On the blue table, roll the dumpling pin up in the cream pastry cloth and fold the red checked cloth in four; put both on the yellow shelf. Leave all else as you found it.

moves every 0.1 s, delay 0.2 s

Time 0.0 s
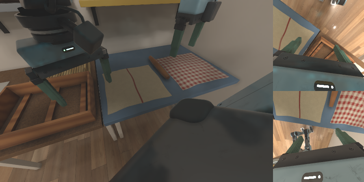C547 R541536328500600499575501566110e613499304 L469547292500600500425500433110e420505235 E458547

hold
R500498500 L500498500
R500493500e501499504 L500493500e499501502
R500487499e501495506 L501486500e500499504
R500482500e501488504 L501482500e501493503
R501477500e500484502 L500478499e502489502
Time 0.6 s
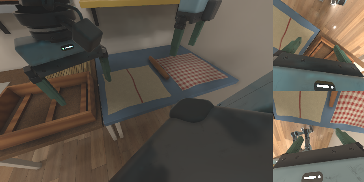C547 R541535329499600500575501566110e612500305 L469546292500600500425500433110e419507235 E458547

R500474500e500481500 L500473499e503486501
R500476500501500500500e500481500 L500476500e503485501
R500478500e500480499 L500478500501500501500e503484500
R500481500e501481499 L500481500e502485500
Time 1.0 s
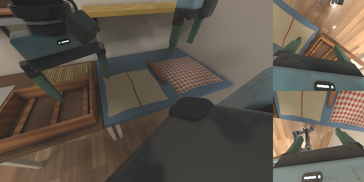C547 R540534330499600500575501566110e611502308 L468544293500600500425500433110e419511238 E458547

R500480500e500480499 L500480500e502484499
R500481500e501481499 L500481500e502483499
R500480500e501480499 L500480500e503483499
R500479500500500501500e501480499 L500479500e503483499
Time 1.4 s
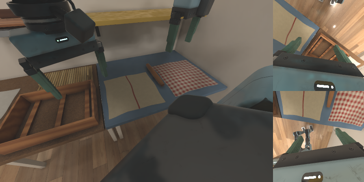C547 R538533332500600500575500566110e609502309 L466544295499600501426500433110e419513239 E458547

R500479500e501479498 L500479500e503482499
R500481500e500479499 L500480500e503482498
R500480500e500478499 L500480500e503482498
R500479500e500476498 L500479500e504481498
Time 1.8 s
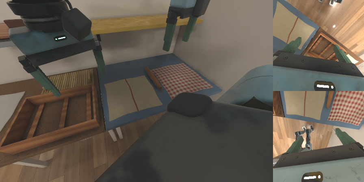C547 R536534334499600500575501566110e607503311 L464545297499600501426500433110e418515241 E458547

R500479500e500476498 L500480500e504481498
R500482500e500477499 L500482500e504483498
R499486500e500477499 L499487501e503485497
R499493501499500499500e500484500 L499494501499500499500e502491498
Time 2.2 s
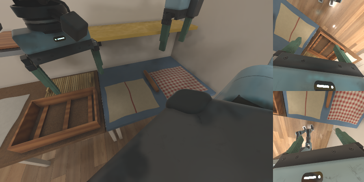C547 R534535337499600500575501566110e605503313 L462546300499600501425500433110e417517243 E458547

R499500501 L499500501
hold
L500499500
hold
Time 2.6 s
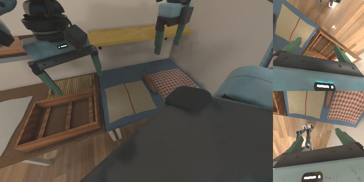C547 R531539339500600499575501566110e603502316 L460550303500600499425500433110e416519245 E458547

hold
hold
R501500501
R503500501500501501500
R504502501500502501500
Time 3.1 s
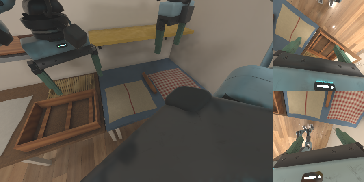C547 R532539339500600499575501566110e603502315 L460550303500600500425500433110e416519245 E458547

R506503502499503501500e506505499
R507505503499504502500e508506498
R508506503499505503500e510509497
R510508503498506503500e511512498
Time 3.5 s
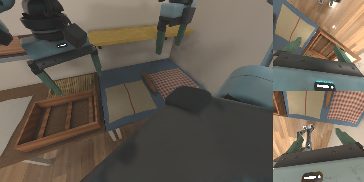C547 R533540340498600499577502564110e604504315 L460550303500600500425500433110e416519245 E458547

R510510503498506503500e511514498
R509511503498506503500e512516498
R509514502497506504500e512519499
R507515501496506504500e512521500
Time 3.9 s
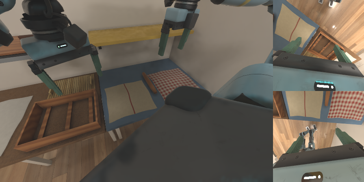C547 R537543341494600497582507557110e609509314 L459550303500600500425500433110e415519245 E458547

R505517500496506504500e510522501
R503519500496506504500e509525502
R500519499495505505500e506526504
R496521497495504505500e504527505
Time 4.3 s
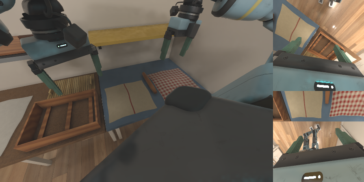C547 R540550342487599492586515549110e614518314 L460550303500600500425500433110e415519245 E458547

R492521496495503504500e502529507
R487521494495502504500e497528510
R483520493495501504500e493527512
R480519490495499504500e491525514
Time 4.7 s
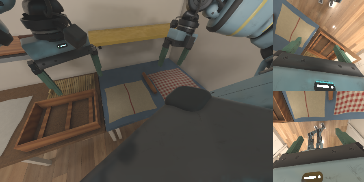C547 R539559341479597486587525542110e616531317 L460550303500600500425500433110e415519245 E458547

R477518489495498503500e488526514
R475516487496497502500e484523516
R473514485497496501500e481518517
R471512484498495501500e478513517
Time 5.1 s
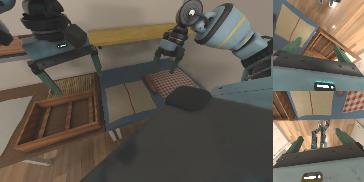C547 R530568337474594479586533540110e612542322 L459550303500600500425500433110e415519245 E458547

R470510482499494501500e474512518
R471507481500494500500e474506517
R473507481501494499500e473502516
R474505482502494498500e473497515
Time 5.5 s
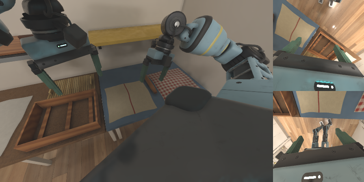C547 R518573331475593474582535545110e603549330 L460550303500600500425500433110e416519245 E458547

R477505482503493497500e473494514
R479503482504493497500e473491513
R481503483505494497500e473491512
R484503484506495497500e475489510
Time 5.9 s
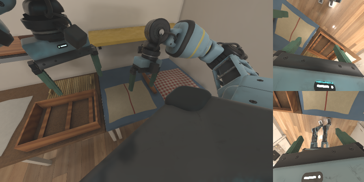C547 R508576324479594474579532553110e590549337 L459550303500600500425500433110e415519245 E458547

R487502486506495496500e476485508
R490501488506495496500e479484506
R492502490507496496500e479482504
R494503492507496496500e482482503
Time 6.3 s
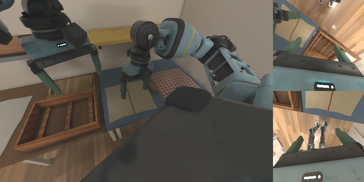C547 R500577316487597480575523562110e579543341 L460549303500600500425500433110e416518245 E458547

R495502494506497497500e485485502
R496501495506498497500e485486501
R497501497506498497500e489486501
R498501498505498498500
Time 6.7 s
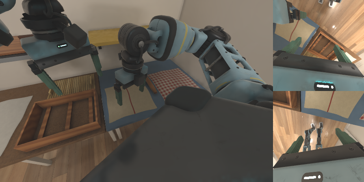C547 R496578312495599490572511568110e571536343 L460550303500600500425500433110e416519245 E458547

R499501498504499498500e493491500
R500500499503499498500
R500500499502499499500e496493499
R500501500e499495499
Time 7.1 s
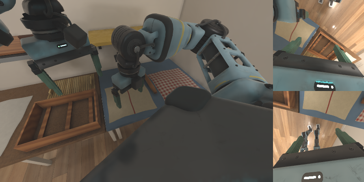C547 R495579311499600498571502571110e566531343 L460550303500600500425500433110e416519245 E458547

hold
hold
hold
R500500500
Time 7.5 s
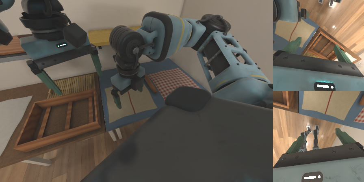C547 R495578311500600500570500571110e566528343 L460549302500600500426500433110e416519245 E458547

hold
B504498493
B511494480
B520489465
B528484451
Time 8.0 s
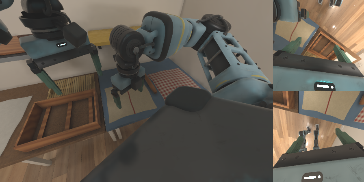C547 R495578311500600500570500571110e566528343 L460549303500600500425500433110e416519245 E458547

B534481440
B538478433
B540477429
B540477429
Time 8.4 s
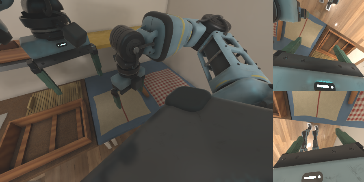C547 R496578311500600500570500571110e566528343 L460549303500600500425500433110e416519245 E458547

B538478432
B534480439
B529483448
B522487460
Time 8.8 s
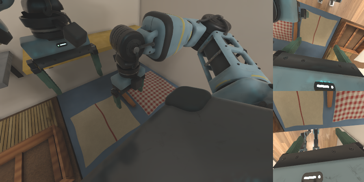C547 R495578311499600500570501571110e569528344 L460549302500600500425500433110e416518249 E458547

B514492475
R500499498501500499500 B505497490
hold
R500499497
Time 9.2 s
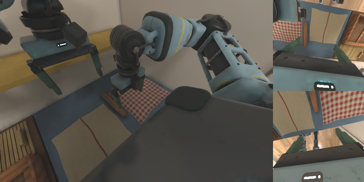C547 R495578311499600499570501571110e566528342 L460549302500600499425500433110e416518244 E458547

hold
hold
hold
hold
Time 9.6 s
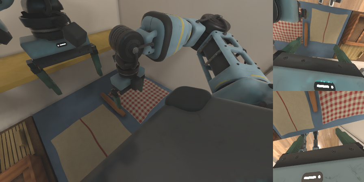C547 R495578311500600500570500571110e565528343 L460549303500600500425500433110e416519245 E458547

hold
hold
hold
E502500
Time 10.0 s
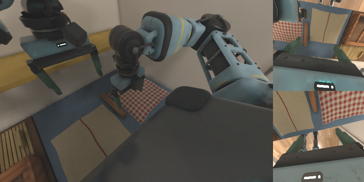C547 R495578311500600500570500571110e565528343 L460549303500600500425500433110e416519245 E458547

E518500
E548500
E581500
E604500
E610500
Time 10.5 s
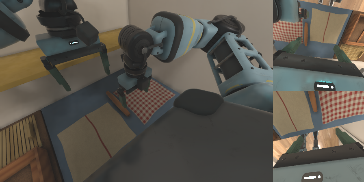C547 R505578311500600500578500563110e577528335 L468549307500600500419500442110e418519254 E464547

E597500
E567500
hold
hold
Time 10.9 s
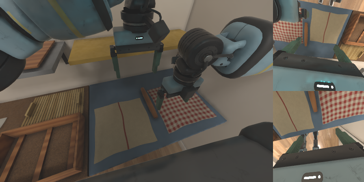C547 R540578301500600500597500523110e616528291 L505549313500600500402500483110e437519287 E490547

hold
hold
hold
hold
R499502503500500500460 L496503499500497500460
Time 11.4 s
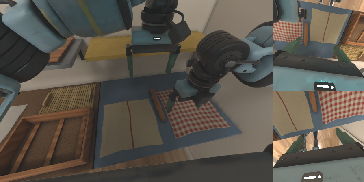C547 R546578297500600500599500515110e621528282 L512549312500600500400500491110e442519292 E494547

R499506506500500500460 L490507497500494500460e486497499
R498510511500500500460 L483513494499489499460e474493497
R497513515500500500467 L476516492499485498460e467490495
R496516517 L472520491499482498464e462497495
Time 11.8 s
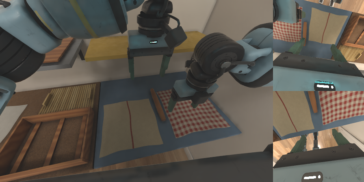C547 R545580299500600500599500515082e620529282 L509552311500600500401500485081e439518292 E494547

R496516519 L471520490499481499500e463505496
R496516519 L472520490498482499500e465509496
R496517518 L471522491498482498500e466510495
R496517519 L471522491499481498500
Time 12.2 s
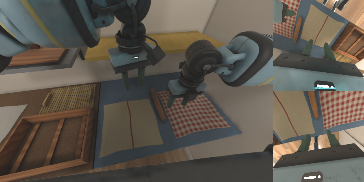C547 R544586306500600500599500515056e618532285 L499559308502600499408502462038e424517290 E494547

R496516519 L471521490499481499500
R497516519 L471521490498481499500
R497516518 L472521491498481499500
R496517519 L472521491499482499500e468517488
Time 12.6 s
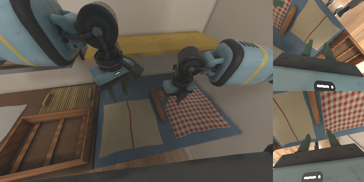C547 R543594315500600500599500515056e615535288 L485569303505600498424503435038e409521287 E494547

R496517519 L471521491499482498500
R496516519 L471521491499481498500
R496516518 L471521491499481499500
R497516518 L471521490499482499500
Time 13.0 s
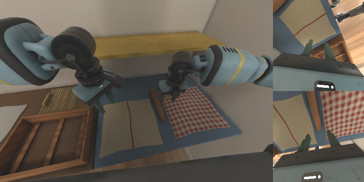C547 R541601323500600500599500515056e611539291 L472579299509600498446503416038e395528282 E494547

R497517518 L471521490498482499500
R496517519e489505506 L471521491498481499500
R496517519 L471521491499481498500
R496516519 L471521491499481498500
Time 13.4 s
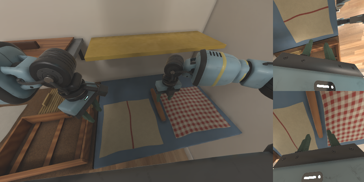C547 R540607330500600500599500515056e607543294 L461587295510599499468502405038e382534273 E494547

R496516518 L472521491499482499500
R496515518 L473520491499482499500
R497515517 L474518492499483499500
R498511512 L480514494499488499500
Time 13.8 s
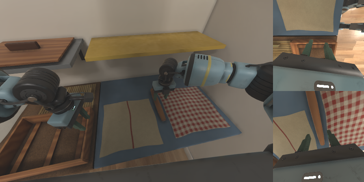C547 R538616340500600500599500515056e601546297 L447597291513599501499501400038e371540261 E494547

R499507508 L488509496500493500500
L495504498500496500500
L498501500
R500500500
